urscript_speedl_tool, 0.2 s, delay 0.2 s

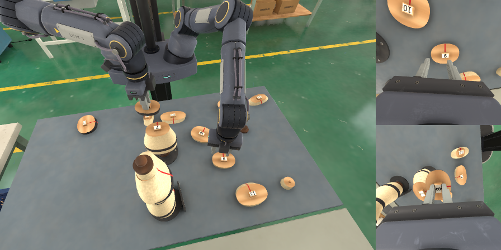R -152 440 410, 0 100 1, 9 -1 100, 17. L 117 606 304, -1 100 0, 99 1 -17, 44. Base. Camera 691, -1 81 58, 100 2 0

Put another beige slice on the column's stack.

speedl(in_tool([-0.060, -0.097, 0.027, 0.00, 0.01, -0.39]), a=5) # right
rq_move(255) # right
speedl(in_tool([-0.005, 0.024, 0.031, 0.01, 0.02, -0.13]), a=5) # left
rq_move(153) # left
set_base([0.000, 0.000, 0.00])
